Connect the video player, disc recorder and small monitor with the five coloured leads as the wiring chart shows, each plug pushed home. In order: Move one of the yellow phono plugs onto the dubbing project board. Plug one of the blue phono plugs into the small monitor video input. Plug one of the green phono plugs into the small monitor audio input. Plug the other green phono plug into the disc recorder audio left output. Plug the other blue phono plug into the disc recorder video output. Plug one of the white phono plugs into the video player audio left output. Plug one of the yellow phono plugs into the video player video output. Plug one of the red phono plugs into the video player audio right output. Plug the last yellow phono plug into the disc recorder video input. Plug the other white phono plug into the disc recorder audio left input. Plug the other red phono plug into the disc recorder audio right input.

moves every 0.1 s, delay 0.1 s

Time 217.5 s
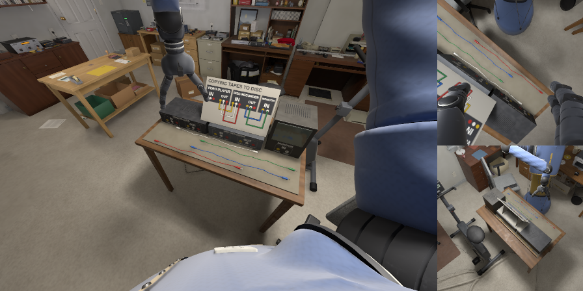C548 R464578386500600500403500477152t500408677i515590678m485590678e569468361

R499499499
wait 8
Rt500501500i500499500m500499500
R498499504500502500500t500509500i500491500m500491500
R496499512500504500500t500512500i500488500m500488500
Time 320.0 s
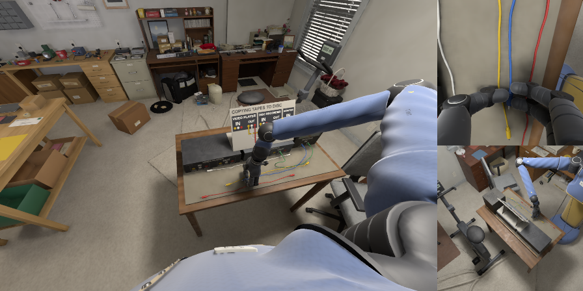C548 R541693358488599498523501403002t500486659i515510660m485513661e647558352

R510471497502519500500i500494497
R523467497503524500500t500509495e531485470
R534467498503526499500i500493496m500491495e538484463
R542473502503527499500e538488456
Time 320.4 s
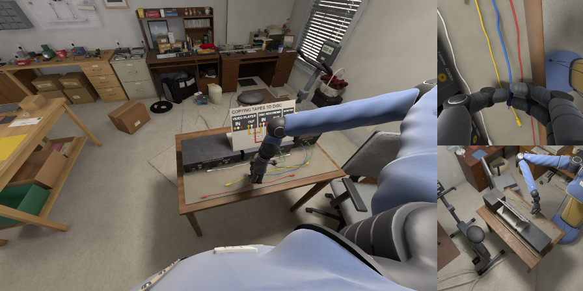C548 R549681358488599505492504400002t500487659i515509660m485513661e656553344

R546482507502528498500t500510494i500492496m500490495
R547496516502528498500
R547507524503528497500t500511493i500492495m500489494
R548512528502527497500
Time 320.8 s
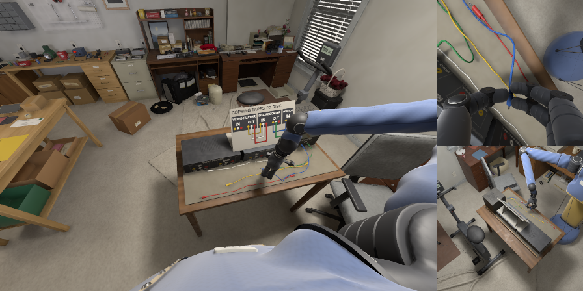C548 R570677364494599513451508413002t500487659i515509661m485513661e670551326

R546514529502527497500t500512493i500491495m500488494
R540514529503528496500e502501497
R531513529503527496500t500513492i500490494m500487493e495500508
R521512530502526496500e487501519
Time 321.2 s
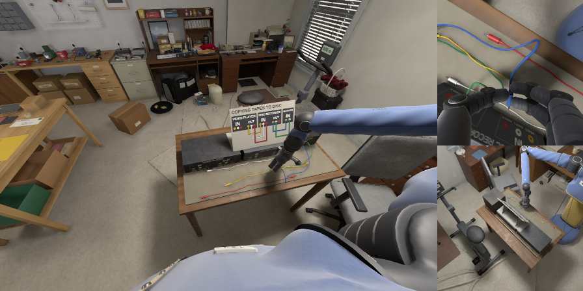C548 R589682377504599516420512442002t500487659i515509661m485513661e674551320

R513512528501525496500t500514491i500489493m500486492e484504525
R506509521501519497500e486504521
R504505512501511498500
R502501505501505498500t500515490i500488493m500485492
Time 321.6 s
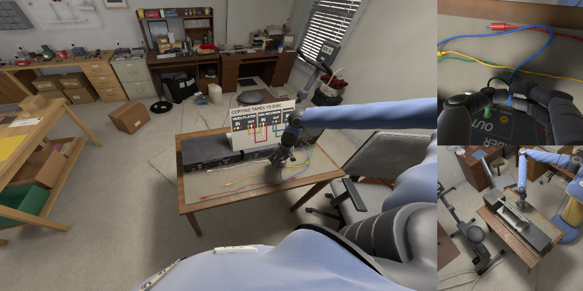C548 R595688388512598514406516471002t500487659i515509661m485513661e668552328

hold
R498499499t500516489i500488492m500484491
hold
hold
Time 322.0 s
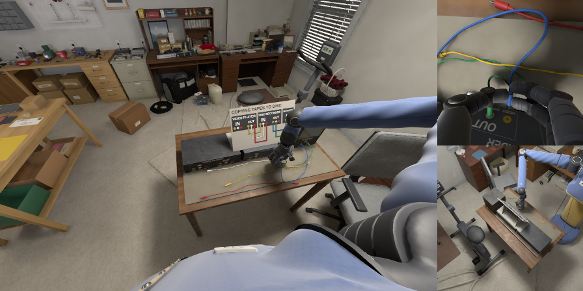C548 R595688389514598514405517473002t500487659i515509661m485513661e667553330

hold
hold
hold
hold
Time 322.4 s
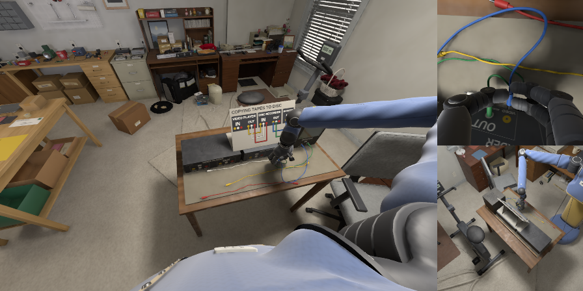C548 R595688389514598514405518473002t500487659i515509661m485513661e666553330

R499499504503501501500e505508493
R498499509505502502500e506507492
R498498510
R497497511
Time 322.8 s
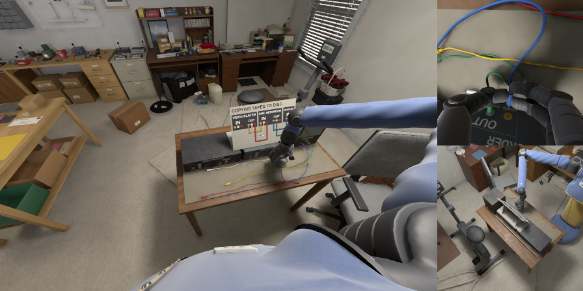C548 R595686392513598518404517476002t500487659i515509661m485513661e668552329

R496499509
R497499506
R498498505
R499498504
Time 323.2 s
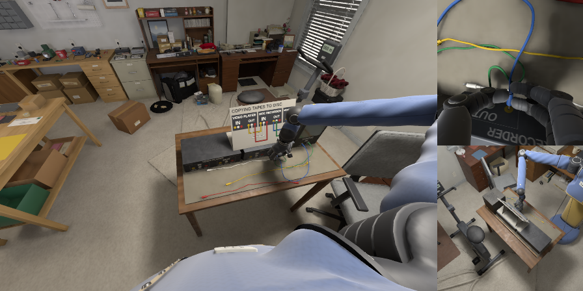C548 R594687396513598518405517476002t500487659i515509660m485513661e666552331

R499498502
hold
R499499501
hold
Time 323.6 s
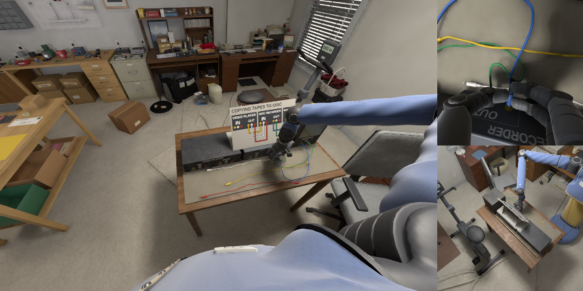C548 R594687397513598518405517475002t500487659i515509660m485513661e665552332

hold
R498498503
R498498506
R498499507
R497498508
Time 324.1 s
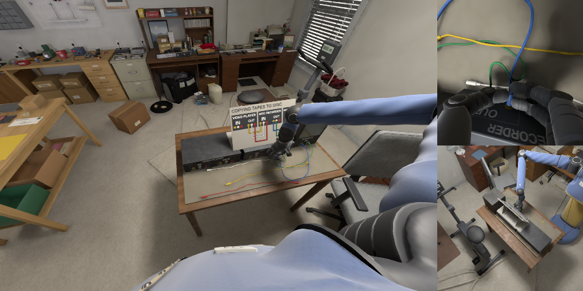C548 R593687398513598518405517476002t500487659i515509660m485513661e665552333

R497498509
R497499507
R498498506
R498498505
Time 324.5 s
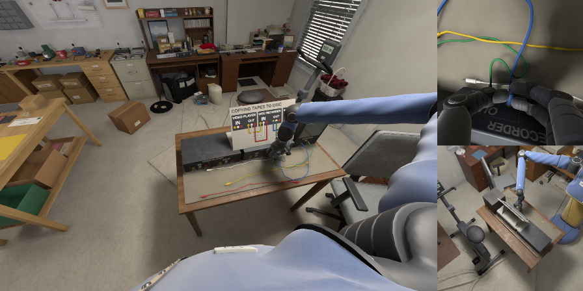C548 R593687400513598518405517475002t500487659i515509660m485513661e664553334

R499498503
R499498500
hold
hold
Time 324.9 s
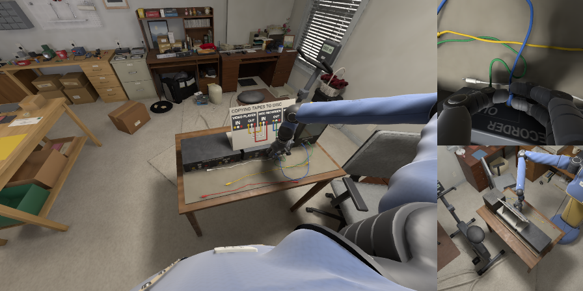C548 R593687400513598518404517476002t500487659i515509660m485513662e664553333

Rt500515490i500489493m500486492
Rt500505495i500498496m500495495
R499498500t500494499i500509499m500505498
Rt500490500i500512500m500508499
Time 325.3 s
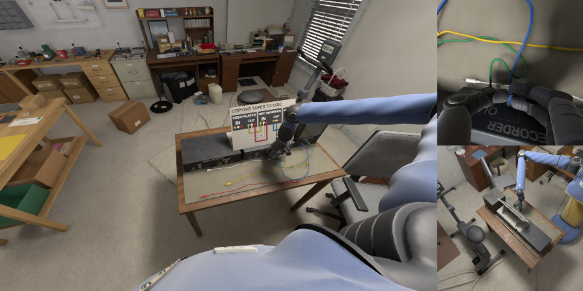C548 R593687399513598518404517476002t500487659i515509660m485513661e664553333

Rt500489501i500512501m500509500
Rt500494501i500506501
Rt500499500m500504500
hold
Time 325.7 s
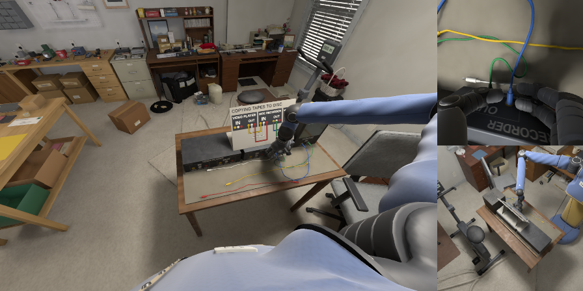C548 R593687399513598518404517476022t500476659i515522660m485521660e664553333

Rm500499500
R499498498
R499497498
R500496497
R500493496
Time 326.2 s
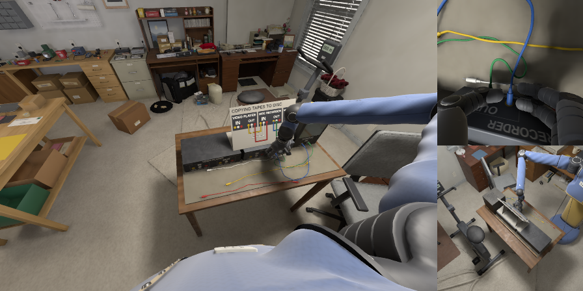C548 R593686399513598518404517476022t500477659i515522660m485522660e664553333

R498487494
R491482490
R482478486499501501500e499493502
R469478484e492493512
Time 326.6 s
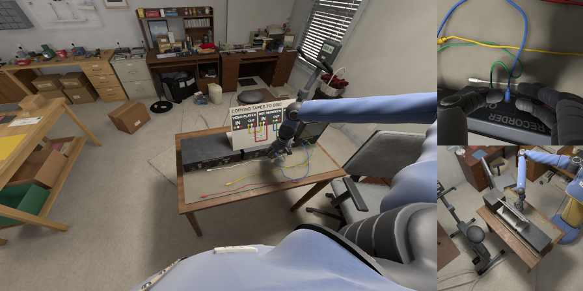C548 R591681396512598518404516476022t500477659i515522660m485521660e665551331

R457483484498500502500
R448491484497500502500e475496531
R443497485497501502500e467497537
R440498487497501502500
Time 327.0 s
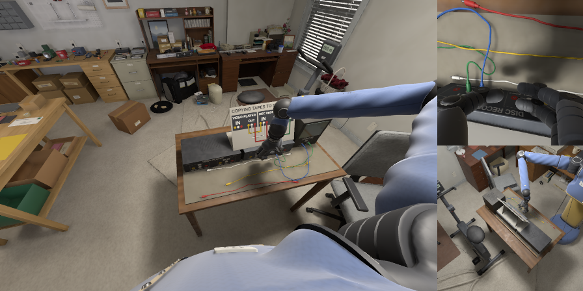C548 R571675389510598515404513476022t500477659i515522660m485521660e658548341

R439499485497500502500
R440499485498500502500e459504535
R440499485498500502500e456503534
R441499485497500502500e455505531
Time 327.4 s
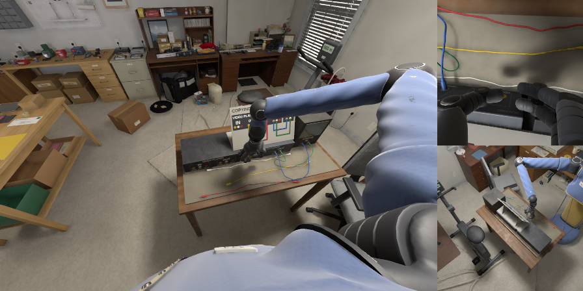C548 R545675383507599512403510476022t500477659i515522660m485521660e640549358

R440499485497500502500e455507529
R441500485498501503500e454507525
R441499485498501503500e453506523
R441499484498500503500e453506521
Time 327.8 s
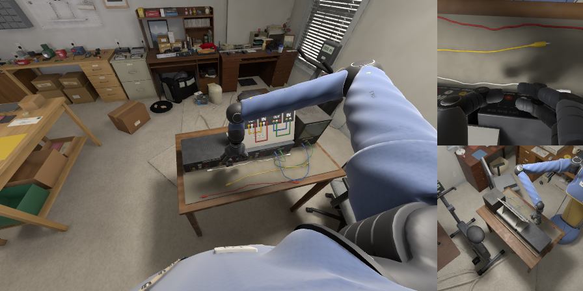C548 R518676376504600508403506477022t500477659i515522660m485521660e618552372

R441500485498500503500e451509518
R443501488498500502500e449498518
R449505490498500502500e452492515
R461505494499501502500e467498509
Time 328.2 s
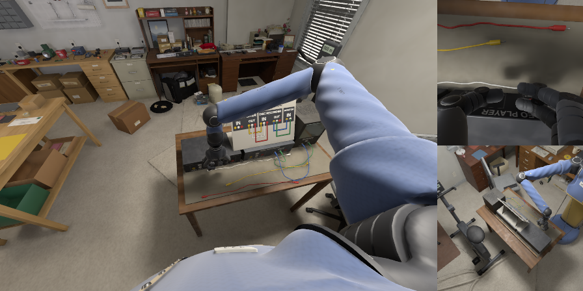C548 R493676370501600505403502477022t500477659i515522660m485521660e593551382

R474504496499501502500e482505504
R487504498499500502500e495506501
R495501499
R499499499
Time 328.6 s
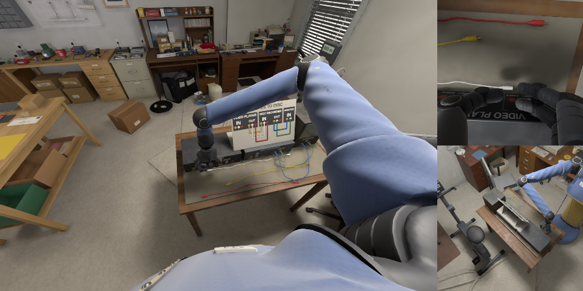C548 R484679369499600503403500478022t500477659i515522660m485521660e582552385

hold
hold
R503504502500500496500
R508511507501500492500
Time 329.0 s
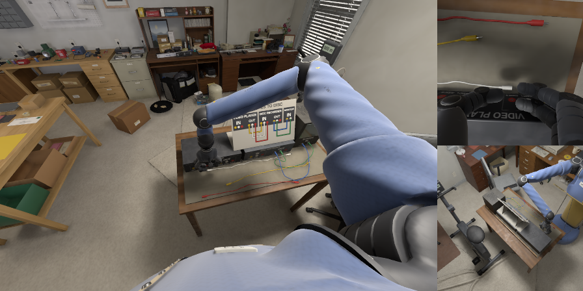C548 R484679369500600503403500478022t500477659i515522660m485521660e582552385

R512519511501501488500
R516524513501501486500e458489506
R512523510501500489500
R507519509501501493500
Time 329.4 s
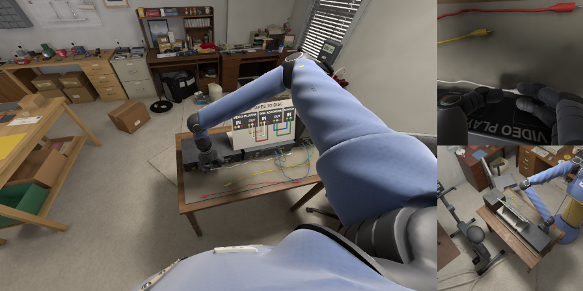C548 R490687374516599505404517477023t500477659i515522660m485523660e569550387

R504516506
R503511503m500498500
R502506496
R503502489
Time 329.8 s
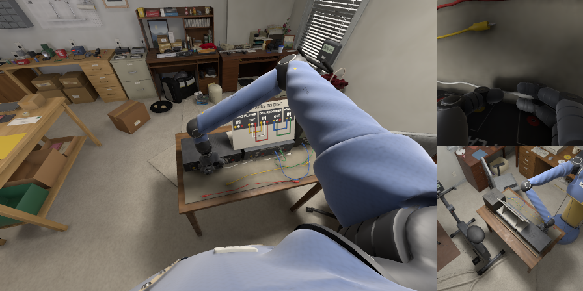C548 R491693374519598507405520476022t500477659i515522660m485523660e565552387

R503500481m500498500e497502500
R504499476m500499501
R505499475
R505499476
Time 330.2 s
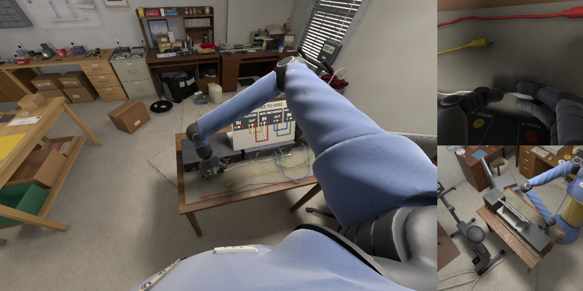C548 R493694366520598505405521478021t500477659i515521660m485520660e564553387

R504499478
R503499480i500501501m500501501
R502496485
R501493492m500502500
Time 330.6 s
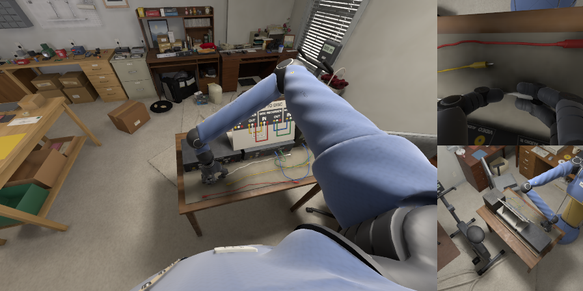C548 R495694357520598505404521479021t500477659i515521660m485520660e564555387

R500486496500499500500i500501500e505498499
R499481498500496500500e509493500
R498483499500488501500i500500499e508491500
R497488499500481503500e510492499
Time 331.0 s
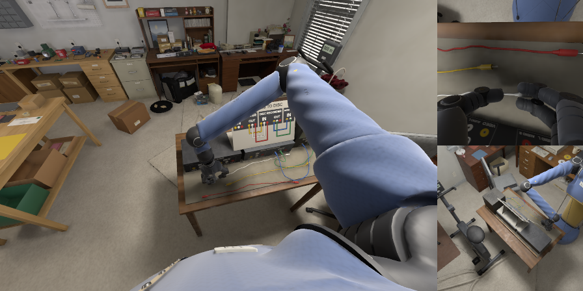C548 R496688356519598506406520473022t500477659i515522660m485522660e566554387

R498494498500476503500
R498496498500473504500
R497496499500473504500
R498496499499473504500
